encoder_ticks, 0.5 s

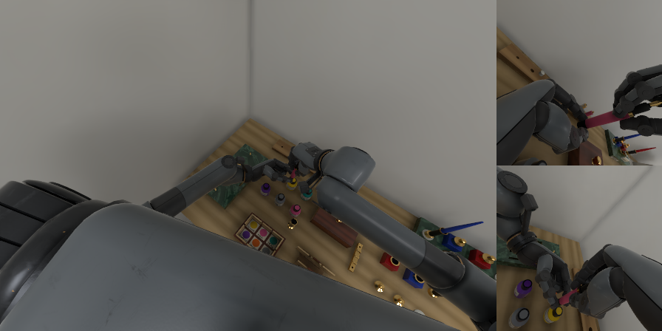R joints 22 46 -56 133 19 -67 38, 435 -19 210, 5 2 -100, 77 63 5, 5, tips 17 35 123, 24 56 124, 6 58 123, -14 43 57. L joints -5 27 -28 103 100 -35 19, 439 -12 137, -18 -98 -1, -94 17 28, 0, tips 16 -36 122, 25 -58 125, 6 -45 63, -14 -43 56. Torso joints 792. Base. Head 20 60. Camera 113 22 730, 47 17 -87, 34 -94 0
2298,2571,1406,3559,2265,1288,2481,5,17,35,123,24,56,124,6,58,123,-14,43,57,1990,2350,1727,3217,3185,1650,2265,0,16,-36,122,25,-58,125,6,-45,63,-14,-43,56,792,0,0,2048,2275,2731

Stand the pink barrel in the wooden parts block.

2280,2535,1398,3556,2187,1230,2560,0,20,56,115,23,48,121,6,44,116,-13,43,57,1989,2350,1727,3218,3184,1651,2264,0,20,-54,115,22,-35,114,6,-45,63,-14,-43,56,792,0,0,2048,2274,2730
